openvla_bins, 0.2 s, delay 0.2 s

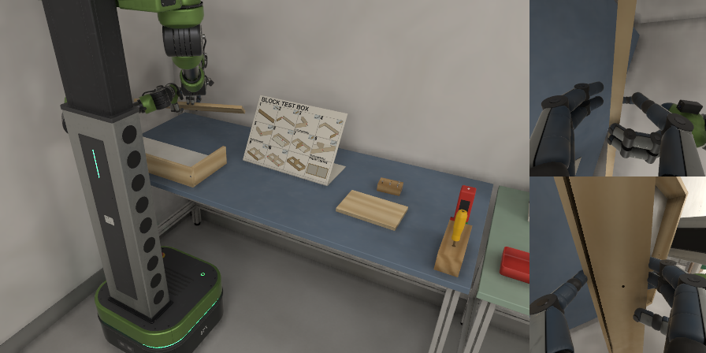R -344 -347 2049, -14 98 -12, -15 -15 -98, 78, tips 0 -49 145, 12 46 146, -12 46 146. L -404 -350 2023, 13 21 97, 12 -97 19, 39, tips 0 29 145, 12 -28 147, -12 -28 147. Base. Camera 905, -1 -86 -50

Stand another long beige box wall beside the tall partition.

128 128 128 128 128 128 128 128 128 128 128 128 128 128 128 128 128 128 128 128 128 128 80 128 128 128 128 128 128 128 128 128 128 128 128
